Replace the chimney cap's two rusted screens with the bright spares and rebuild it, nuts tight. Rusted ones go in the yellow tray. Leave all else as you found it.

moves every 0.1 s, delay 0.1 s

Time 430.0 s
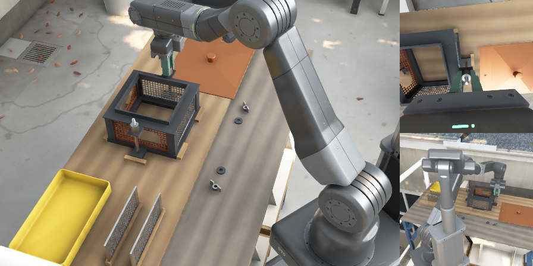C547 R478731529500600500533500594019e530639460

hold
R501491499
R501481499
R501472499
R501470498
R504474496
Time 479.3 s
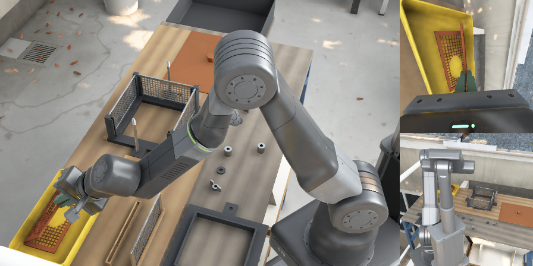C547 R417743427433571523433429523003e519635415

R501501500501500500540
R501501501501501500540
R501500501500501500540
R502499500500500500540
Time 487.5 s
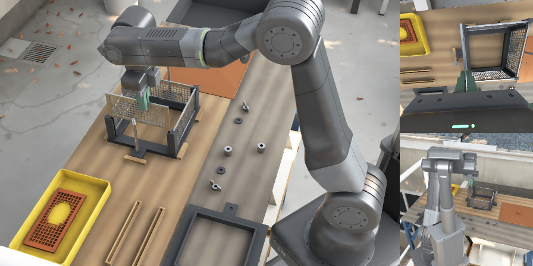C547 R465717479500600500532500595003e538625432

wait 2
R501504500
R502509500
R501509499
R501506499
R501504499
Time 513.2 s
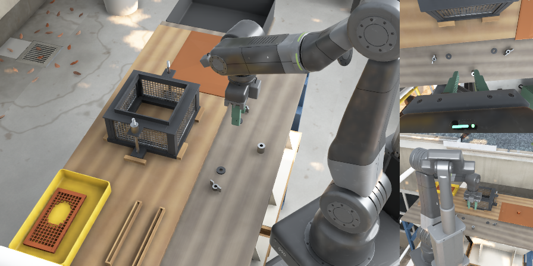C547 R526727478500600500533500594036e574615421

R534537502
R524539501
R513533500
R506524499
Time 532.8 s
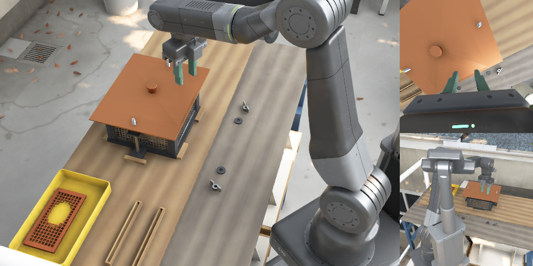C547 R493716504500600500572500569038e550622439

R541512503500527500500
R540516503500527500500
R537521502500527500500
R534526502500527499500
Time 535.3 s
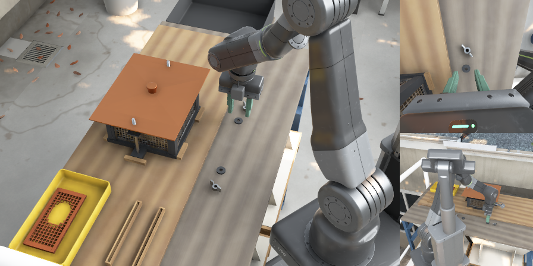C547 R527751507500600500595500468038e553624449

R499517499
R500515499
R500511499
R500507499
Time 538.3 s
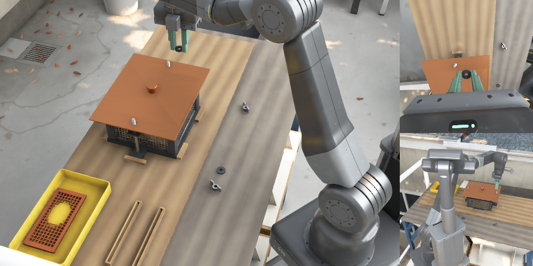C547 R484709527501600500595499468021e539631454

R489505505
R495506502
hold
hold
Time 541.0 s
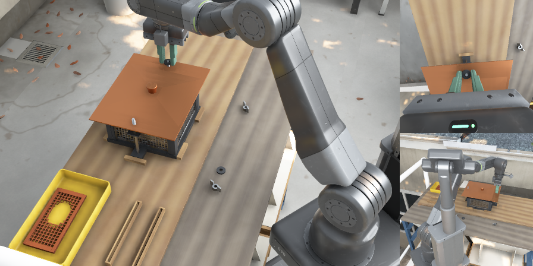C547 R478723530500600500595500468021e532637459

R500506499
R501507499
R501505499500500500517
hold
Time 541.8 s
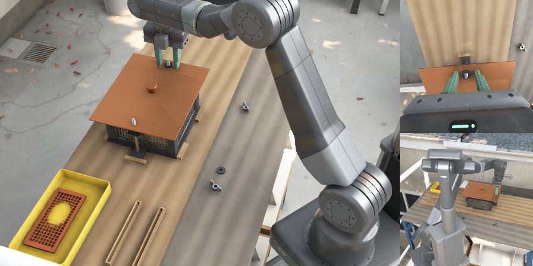C547 R478726529500600500595500468038e531638459

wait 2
R500491500
R501482498
R505478491
R509481482
R516488469
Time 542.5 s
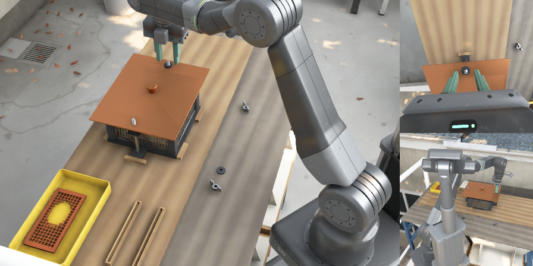C547 R478720528500600500595500468038e533636457

R522494458
R525499452
R526502451
R526504451
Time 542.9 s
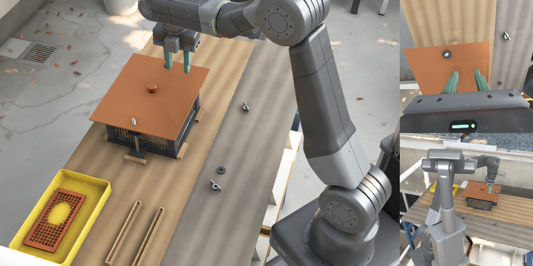C547 R487717512500600500595500468038e543626445

R526505451
R525508451
R525512452
R525516453
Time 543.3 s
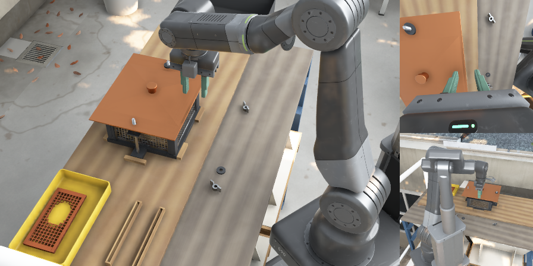C547 R498720491500600500595500468038e556619432

R524520455
R522527458
R519533463
R515538471
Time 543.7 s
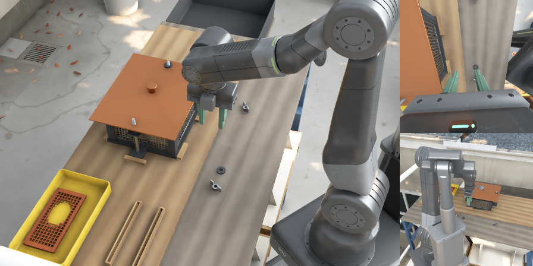C547 R508729472500600500595500468038e565616423

R510540480
R506534488
R503525494
R501517498
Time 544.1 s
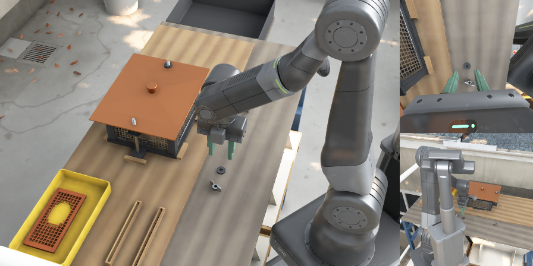C547 R513745463500600500595500468038e560617424

R500511499
R501505499
hold
hold
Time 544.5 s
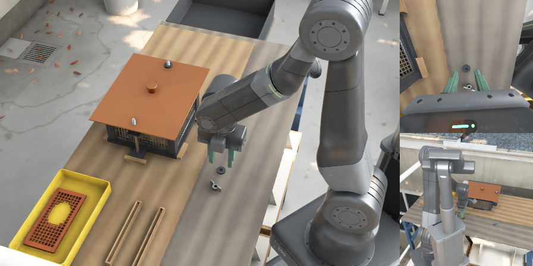C547 R513751462500600500595500468038e555618426

hold
hold
R500507499
R500514499
R500516499
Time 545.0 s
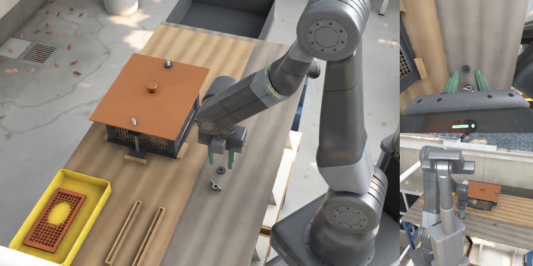C547 R513753462500600500595500468038e554618426

R500514500
R500511500
R501508499
hold
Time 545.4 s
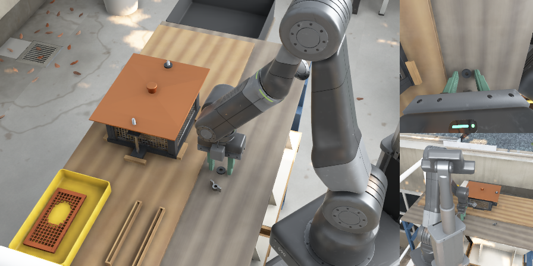C547 R513759462500600500595500468038e548621429

hold
R501500499500500500462
hold
hold
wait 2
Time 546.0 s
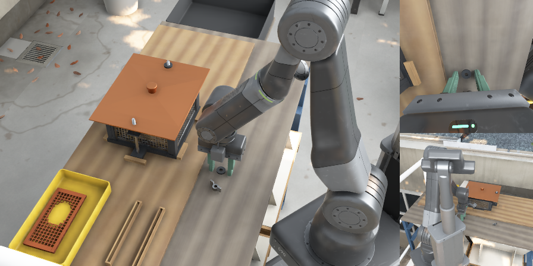C547 R513759462500600500595500468035e547621429

hold
R500500500
hold
hold
hold
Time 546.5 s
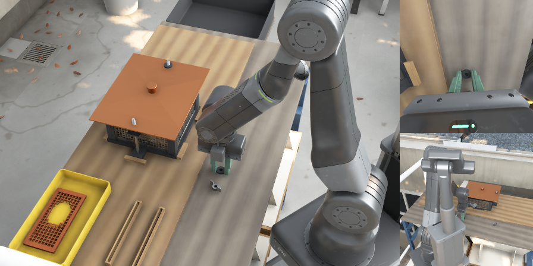C547 R513759462500600500595500468023e547621429

R501491499
R500480499
R498466500
R496455500
R493449501
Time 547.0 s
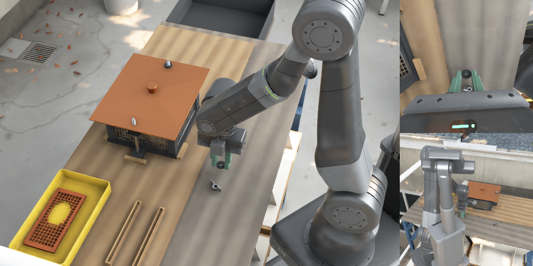C547 R512751462500600500595500468023e554618426

R488448502
R481449503
R475452505
R468457506
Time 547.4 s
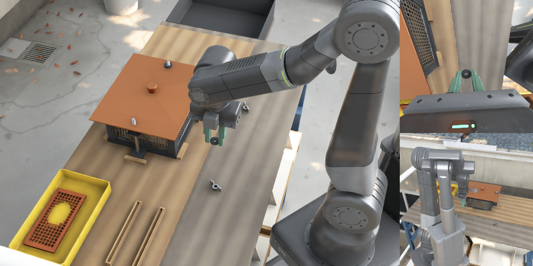C547 R507729463500600500595500468023e568615420

R462463507
R457470509
R453476510
R449483510
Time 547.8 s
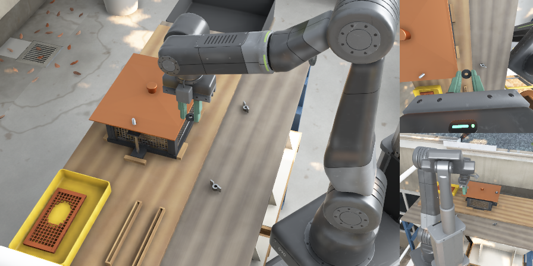C547 R491712467500600500595500468023e563616422

R448489510
R451495510
R457499509
R468504507
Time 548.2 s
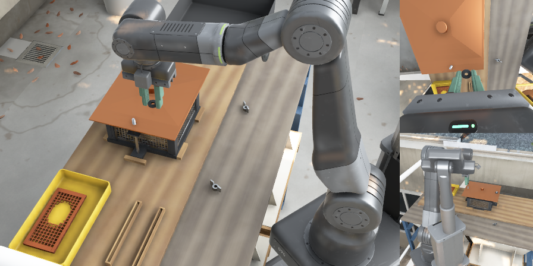C547 R469707472501600500595499468023e546621427

R479508504
R490509501
R497508500
R501505500
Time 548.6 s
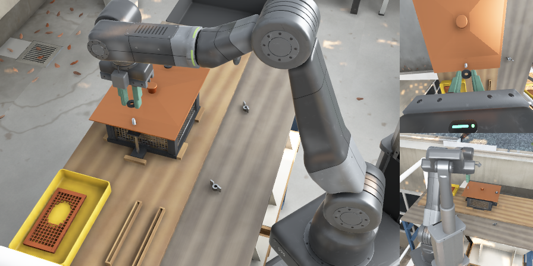C547 R459710474501600500595499468023e536625430

hold
hold
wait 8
R502499499
hold
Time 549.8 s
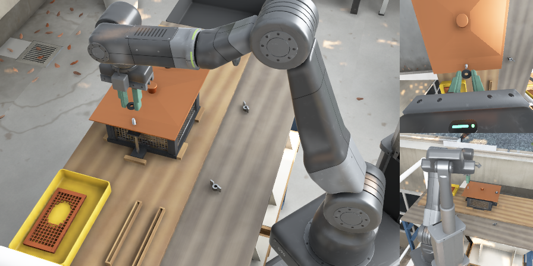C547 R459711474500600500595500468023e536626430

hold
hold
R501506499
R501512499
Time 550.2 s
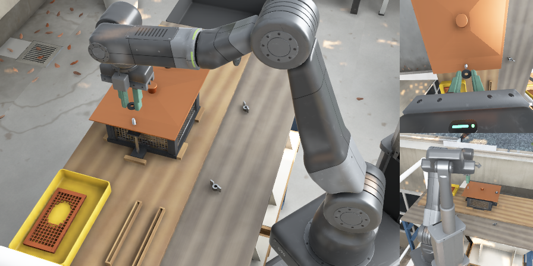C547 R459712474500600500595500468023e536626430

R500516499
R500517499
R501516499
R501514499
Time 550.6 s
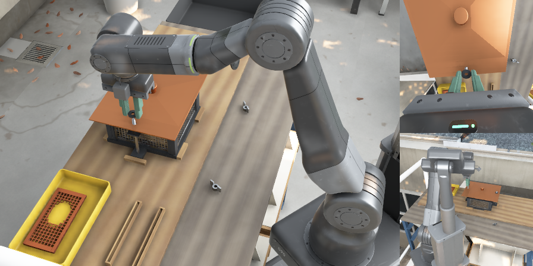C547 R459719474500600500595500468023e534627431

R501510499
R501506499
R501503500
hold
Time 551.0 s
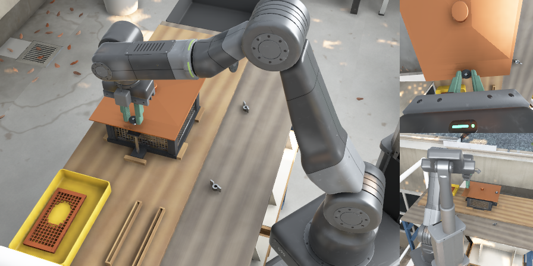C547 R459723473500600500595500468023e533627431

hold
hold
R501502499
R501506499
R501507499
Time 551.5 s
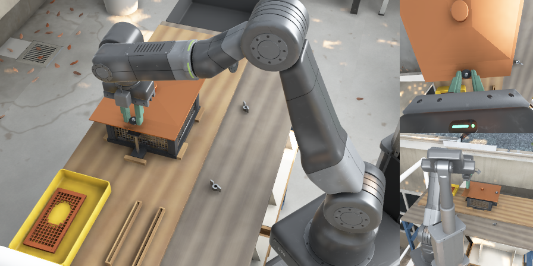C547 R459724474500600500595500468023e532628431

R501504500500501500515
R501501500
hold
R501500499
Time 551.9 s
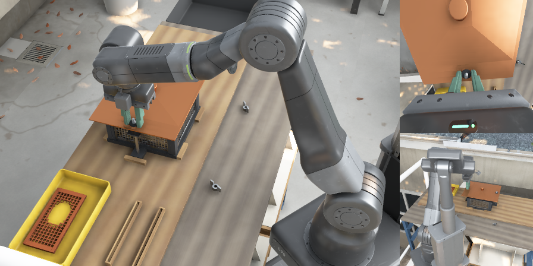C547 R459726474500600500594500467031e531628431

hold
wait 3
R501491499
R502483499500499500500
R508479496500497500500
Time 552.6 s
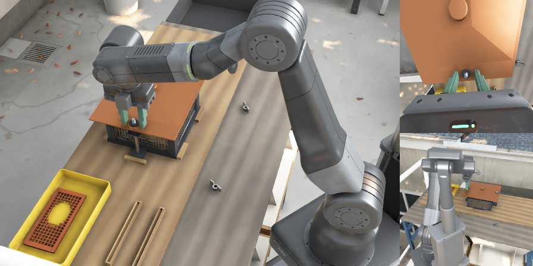C547 R459725474500600500594500467038e532628431

R516480492500495500494
R528487485500493500500
R539495480500490500500
R545501477500488500500
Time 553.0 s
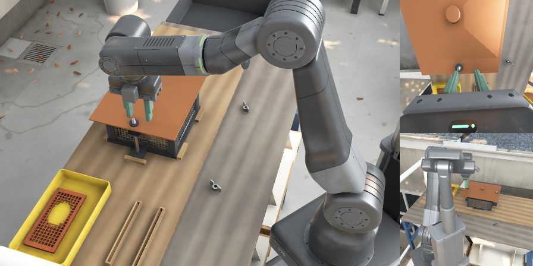C547 R465717470500600500596500474038e540623428

R546504476500487500500
R546508476500486500500
R545512477500485500500
R543518478500485500500
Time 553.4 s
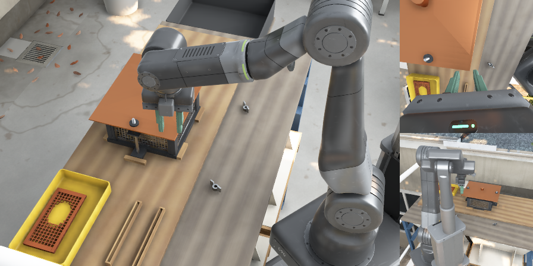C547 R485719460500600500600500493032e557617422

R541524479500486499500
R536532481500486499500
R529538484500487500500
R520539489500489500500
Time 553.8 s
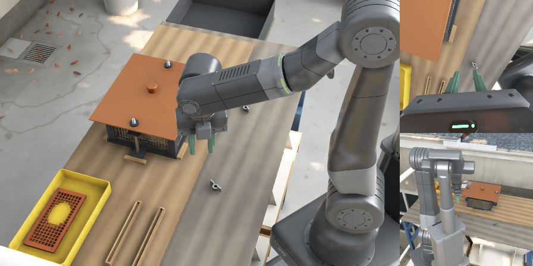C547 R502730451500600500599500515032e568615418

R513537493500490500500
R507530496500493500500
R503522498500495500500
R501515499
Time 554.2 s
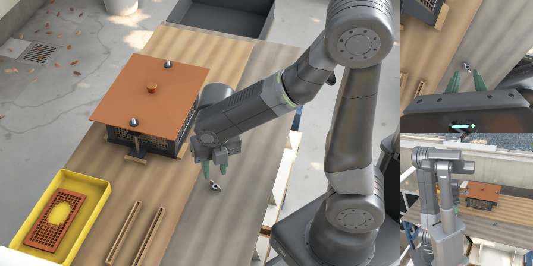C547 R508746448500600500596500529032e561616419

R501510499500499500500
hold
R500501500
hold
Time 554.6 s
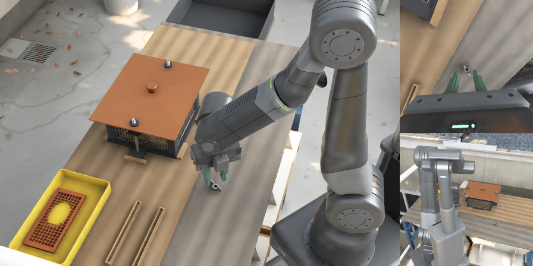C547 R509750448500600500595500532032e556617420

hold
hold
R502505499500498500500
R502511499500497500500
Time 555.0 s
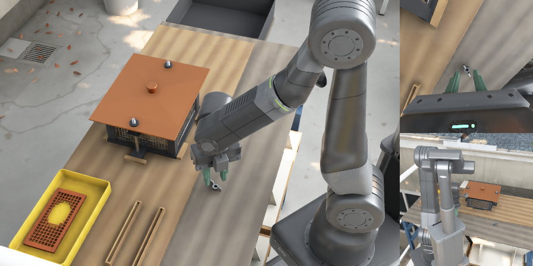C547 R508751448500600500595500532032e556617420

R501515500
R501514500500499500500
R501511499
R501507499
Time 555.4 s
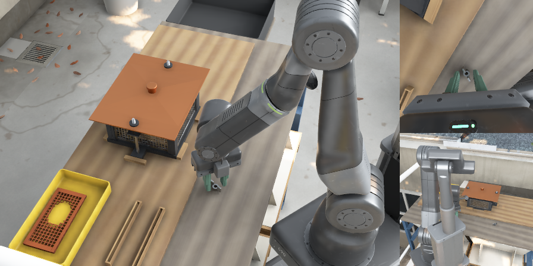C547 R509757448500600500594500535032e550619421

R501504499
hold
hold
R500499500500500500468
hold
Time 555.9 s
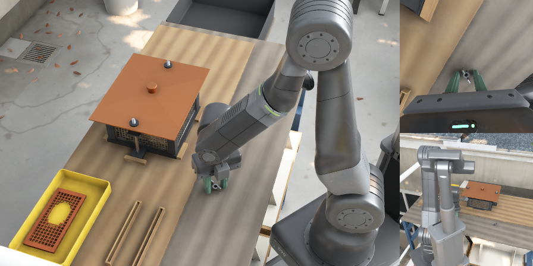C547 R509758448500600500594500535032e548620422

hold
hold
hold
hold
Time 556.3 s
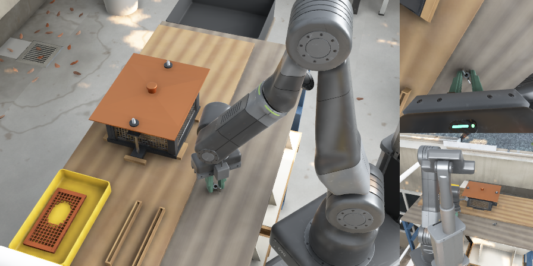C547 R509758448500600500594500535014e548620422

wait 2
R501490499
R500479500
R499466501500499500500
R497456502500498500500
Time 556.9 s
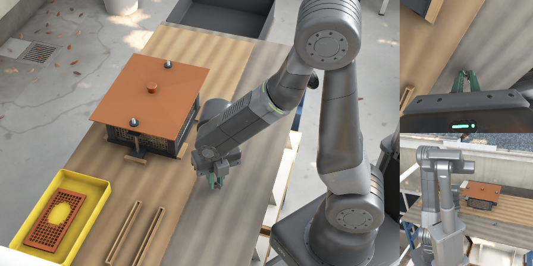C547 R509754448500600500594500535014e553618421

R493450503500497500500
R488448505
R482450509500498500500
R477453512500497500500
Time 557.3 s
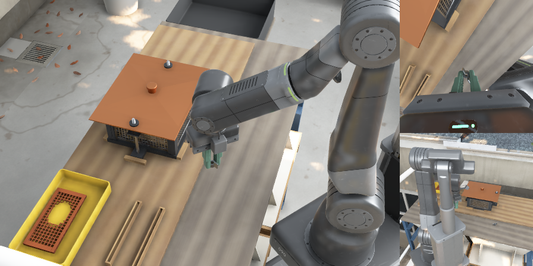C547 R506734450500600500593500538014e569615417

R470459515500497499500
R464464518500497499500
R459472520500497500500
R456478522500497501500
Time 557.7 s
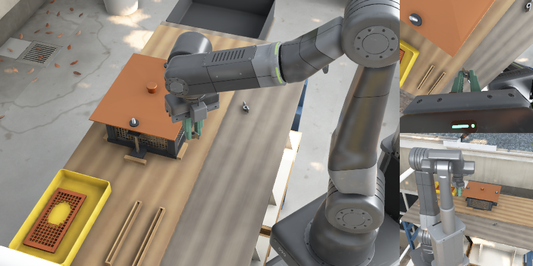C547 R493715456500600500591500542014e567615418

R454485523
R454490524501498500500
R456495522501497500500
R461499519
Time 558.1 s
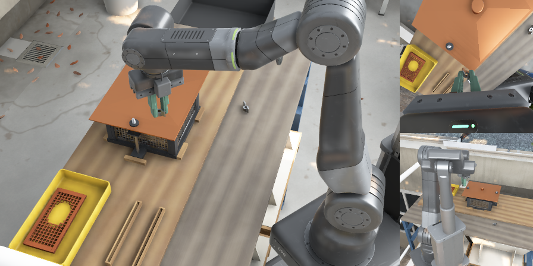C547 R473708466500600500589500545014e550619424

R471504515500499501500
R481508510
R491509504
R497508501
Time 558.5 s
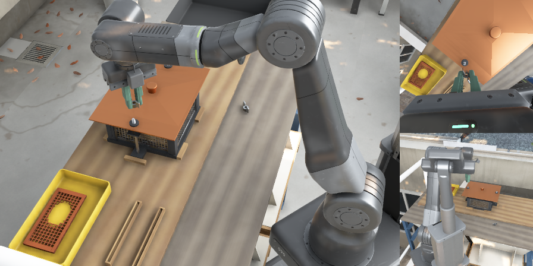C547 R460709473500600500588500547014e538625429

hold
hold
R502500499
hold
